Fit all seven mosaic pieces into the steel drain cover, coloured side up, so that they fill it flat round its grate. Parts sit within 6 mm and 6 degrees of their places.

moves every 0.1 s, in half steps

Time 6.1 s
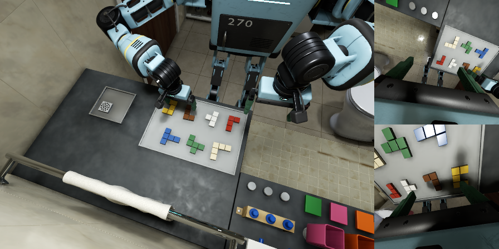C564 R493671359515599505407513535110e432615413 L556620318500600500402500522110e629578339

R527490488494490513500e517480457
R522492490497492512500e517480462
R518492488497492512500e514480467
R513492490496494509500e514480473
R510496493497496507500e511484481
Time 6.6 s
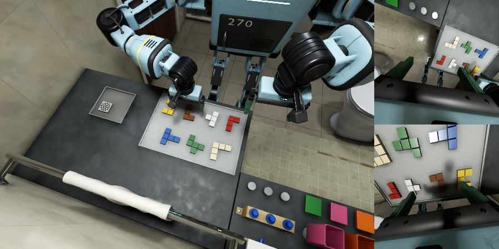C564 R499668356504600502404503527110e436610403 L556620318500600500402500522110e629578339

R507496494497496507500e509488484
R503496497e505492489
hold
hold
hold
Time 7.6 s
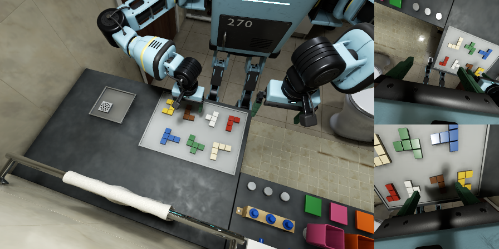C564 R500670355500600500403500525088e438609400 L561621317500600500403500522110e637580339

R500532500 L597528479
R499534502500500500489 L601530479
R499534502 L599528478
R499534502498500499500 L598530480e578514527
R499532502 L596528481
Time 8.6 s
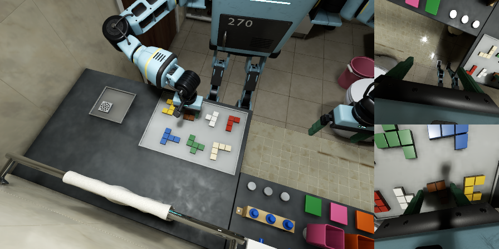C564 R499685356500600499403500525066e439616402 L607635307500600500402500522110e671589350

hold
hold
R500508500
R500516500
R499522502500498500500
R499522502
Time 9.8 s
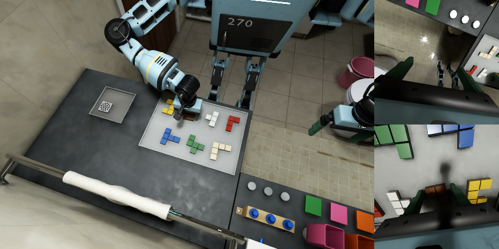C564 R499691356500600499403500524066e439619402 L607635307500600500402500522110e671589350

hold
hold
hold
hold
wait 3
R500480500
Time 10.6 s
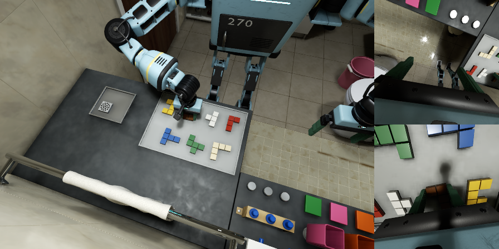C564 R499691356500600499403500524050e439619402 L607635307500600500402500522110e671589350

R497462501
R480466500
R455478502500502500500e476476524
R423484506e462472547
R395486506500502500500e456472566
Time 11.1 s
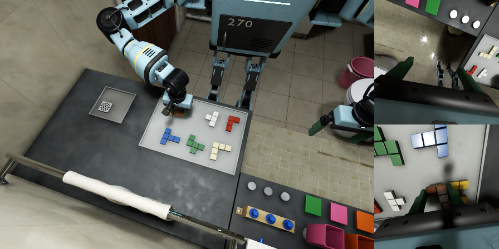C564 R486684357500600499403500525050e433613408 L607635307500600500402500522110e671589349

R379488508e458474576
R374488508500502500500e465474574
R373492510501504503500e472478569
R373494510e480482561
R373496510e484482552
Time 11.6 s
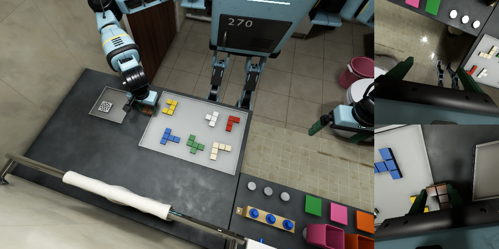C564 R451681359499600499404500527050e425607428 L607634307500600500402500522110e671589349

R374498508500502500500
R374500508500504500500
R374498508
R373502510499502502500
R375504511
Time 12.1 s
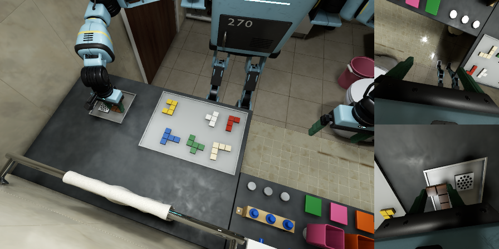C564 R416681362500600499404500529050e423605436 L607635307500600500402500522110e671589349

R379506508499502502500
R388508506
R414510506501502503500e505504474
R444510504
R472512499
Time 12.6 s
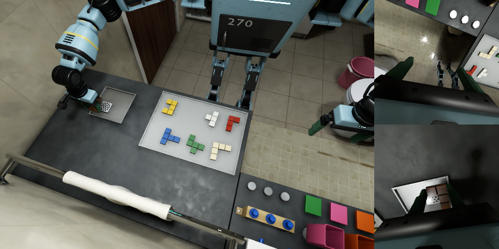C564 R392684364499600499405499531050e424606432 L607635307500600500402500522110e671589350

R492514499
R501508498500500500500
hold
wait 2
R500502500
R500506500
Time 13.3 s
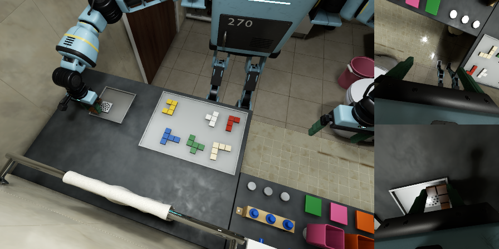C564 R392686363499600499405499531050e424607430 L607635307500600500402500522110e671589349

R500510500501500498500
R500510500
R502506501
R500506500
R500508500
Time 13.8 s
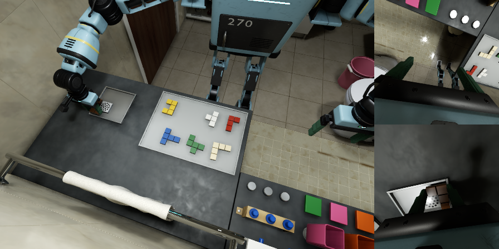C564 R392688364500600499405500531050e424608429 L607635307500600500402500522110e671589349

R500508500
R500508500
R500508500
R498508499
hold
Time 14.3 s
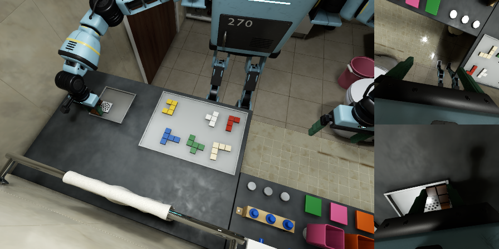C564 R392690364500600499405500531050e425610429 L607635307500600500402500522110e671589349

R500502500
R500500500
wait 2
R500500500500500500510
R500500500500500500507
hold
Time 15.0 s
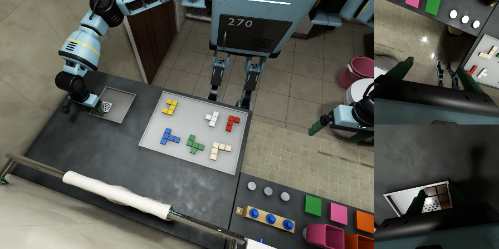C564 R392691363500600499405500531059e425610428 L607635307500600500402500522110e671589349

hold
hold
hold
R500482500
R503468499500498500483
R520470494498494499500
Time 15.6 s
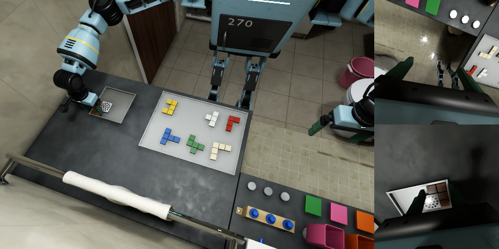C564 R392687363500600499405500530050e424608430 L607635307500600500402500522110e671589349

R543482486500486500500
R573488478500476500500
R601488470500468500500
R616490466500462500500e500492489
R621492463500460500500e503494477
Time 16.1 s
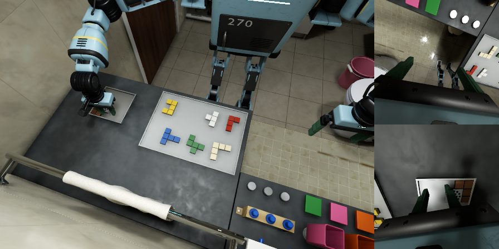C564 R414683357499600499400499506040e424606431 L607635307500600500402500522110e671589349

R621494463501462498500e507502468
R621494463501460498500e511506459
R621494463500460500500e516508454
R621496463500460500500e520508445
R621498463501462498500e525508437
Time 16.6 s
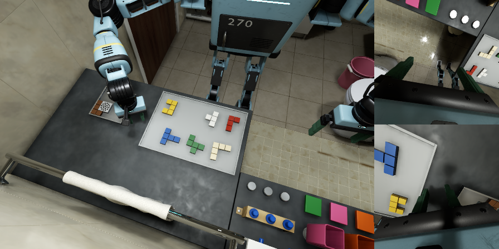C564 R447681346500600499405499468040e427607419 L607634307500600500402500522110e671589349

R621500463501462498500e532510433
R620496461500460500500
R621500463500460500500
R621500463500462500500
R621500463500460500500e559508425
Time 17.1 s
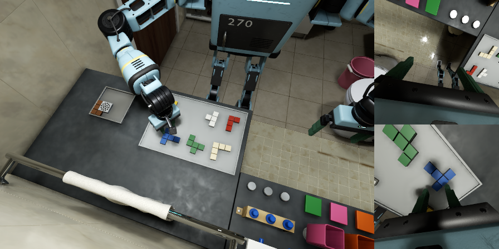C564 R481681336500600499424500435040e439611399 L607635307500600500402500522110e671589349

R621502463500460500500e565504426
R623502464500460500500e573506427
R621504463500462500500e580510432
R619504463498462499500e588508438
R617506466500462500500e592508444
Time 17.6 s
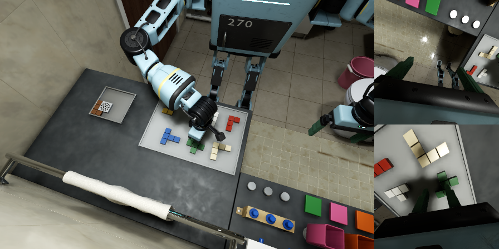C564 R515682326500600499453499411040e460613379 L607635307500600500402500522110e671589349

R608506467500464500500e593508453
R583512475500474500500e575510468
R556508483498482499500e549504482 L500498500
R527508494
hold
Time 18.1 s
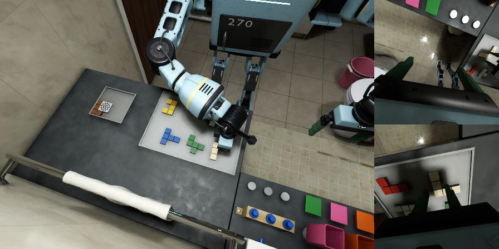C564 R534684320500600500474500403040e478615371 L607635307500600500402500522110e671589349

hold
hold
R500510500
R500518500
R500522500498502499500
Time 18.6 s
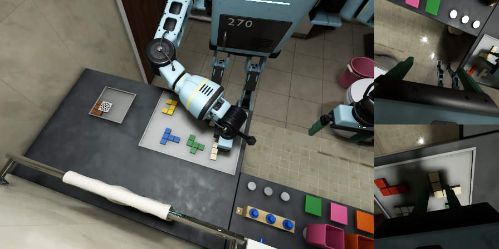C564 R534686320500600499474499403040e478616371 L607635307500600500402500522110e671589349

R501522498
R498518499
R500514500
hold
hold
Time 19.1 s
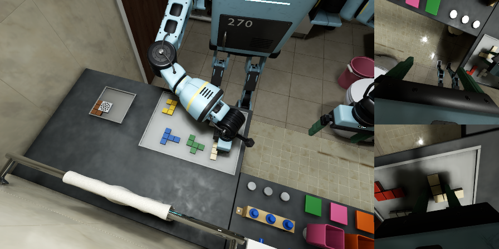C564 R534691320501600498473499404040e479618372 L607635307500600500402500522110e671589349

hold
R500502500
R500504500502500501472
hold
hold
hold
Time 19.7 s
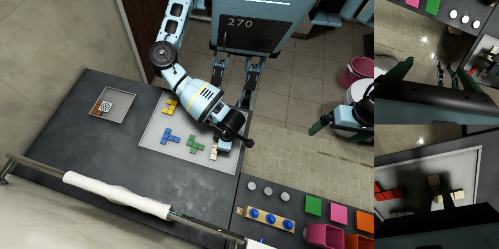C564 R534691320500600499473499404024e479619372 L607635307500600500402500522110e671589349

hold
hold
R502480501
R499462502
R481466509500508500500
R460480522500518500500
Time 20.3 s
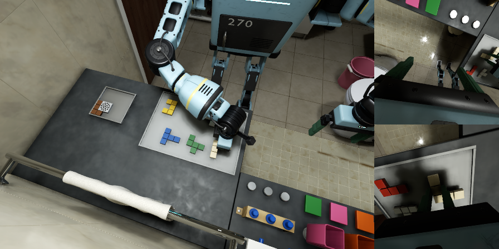C564 R533685321500600499471499404024e476616372 L607635307500600500402500522110e671589349

R429486537500530500500e425488531
R406488550500540500500e404486545
R392490557500546500500e397490560
R388494562503548499500e401492570
R388492562503548499500e406490579
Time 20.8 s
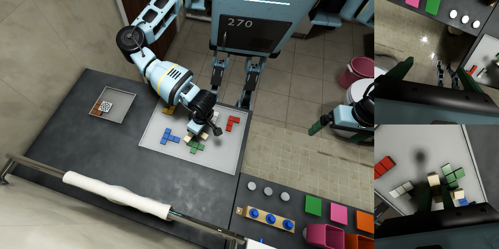C564 R508682334500600498438499422024e451613386 L607634307500600500402500522110e671589350

R387496564502548501500e415490585
R388498562500548500500e423488591
R388498560500550500500e432486595
R386500561502550501500e440486598
R388500562502548501500e448484599
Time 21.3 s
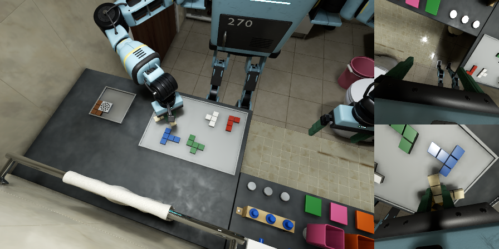C564 R480681350500600499411499454024e431610412 L607635307500600500402500522110e671589350

R388500562502548501500e456482601
R388500560500548500500e467482599
R388504562500548500500e475480596
R388506562500548500500
R390508561502546501500
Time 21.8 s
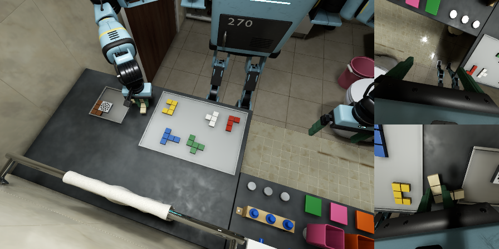C564 R446683369500600499400500504024e422604439 L607635307500600500402500522110e671589350

R400508554502544501500
R424512543502534501500
R449512528499522502500
R475512513500510500500
R492510503
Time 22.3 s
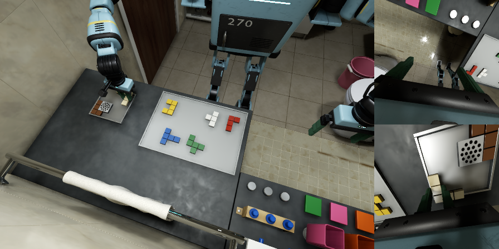C564 R427686379500600500405500531024e422602450 L607635307500600500402500522110e671589350

R500506500
hold
hold
hold
R502502501
R502504501499500502500
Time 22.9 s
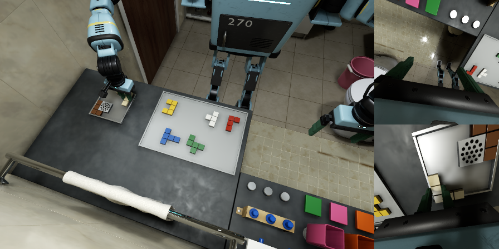C564 R427687379500600500405500531024e422602450 L607635307500600500402500522110e671589350

R500506500
R499506502
R499508502
R500508500
R501508498
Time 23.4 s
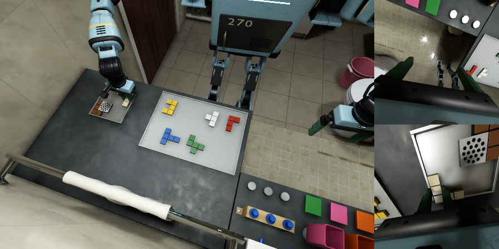C564 R427689379499600500405499531024e422603450 L607635307500600500402500522110e671589350

R502508501
R504508502
R504506502
R504504502
hold
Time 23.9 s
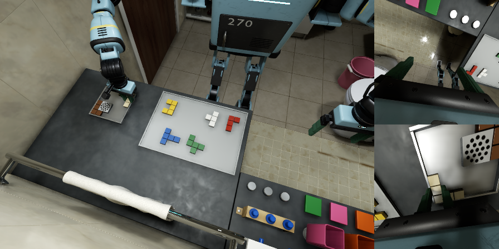C564 R428691379499600500405499531024e422603449 L607635307500600500402500522110e671589350

hold
R500500500500500500510
R500500500500500500507
hold
hold
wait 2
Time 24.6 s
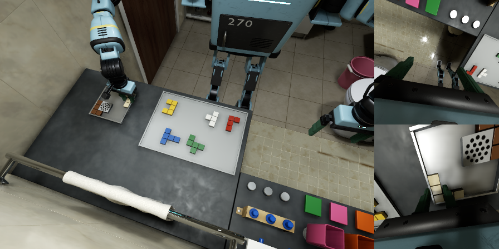C564 R428691379499600500405499531031e422603449 L607635307500600500402500522110e671589350

R500482500
R503466499500500500509
R519468495498494499500
R541482492500486500500
R571488483500474500500
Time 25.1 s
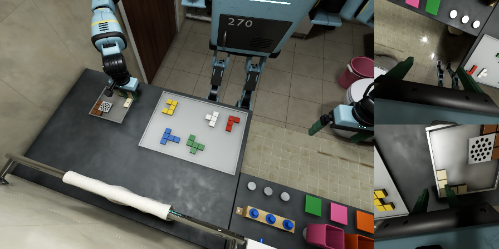C564 R435684378499600499403499523040e422602450 L607635307500600500402500522110e671589350

R599490478501464498500
R613490475501460498500e503508444
R617492473500460500500e506510433
R617492473500458500500
R620496476500458500500
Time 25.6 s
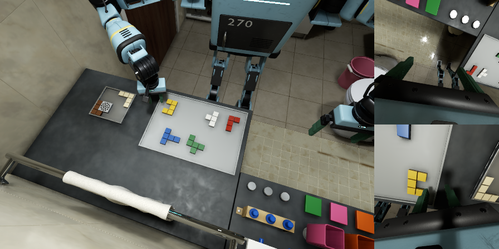C564 R466682371500600499401499484040e423606435 L607634307500600500402500522110e671589349

R618496475500458500500
R619496473501458498500
R619498473501458498500
R619500473500458500500e553518399
R619500473500458500500e562514398
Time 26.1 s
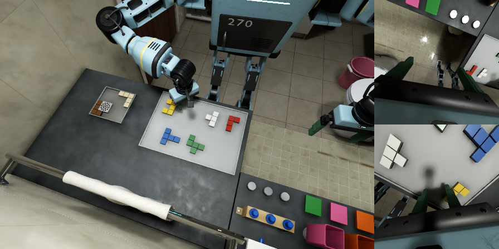C564 R499681364500600499415499447040e433613408 L607634307500600500402500522110e671589349

R619500473500458500500e571516402
R618504475500458500500e579518410
R619502473498458499500e587514416
R618504475498458499500e593512423
R616504474500458500500e598510431
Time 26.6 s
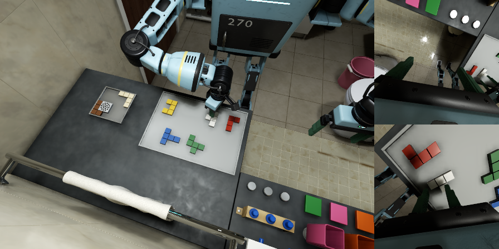C564 R532682357500600499444499417040e456617383 L607635307500600500402500522110e671589349

R614506474501458498500e600510441
R606508477501462498500e596508455
R582512483498472499500e576508470
R553510488498482499500
R524508495500490500500
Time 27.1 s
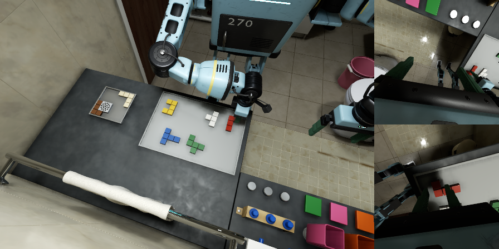C564 R554685352500600500468500405040e479619372 L607635307500600500402500522110e671589349

R507502499
hold
hold
R498508499
R500518500498500499500
R500524500
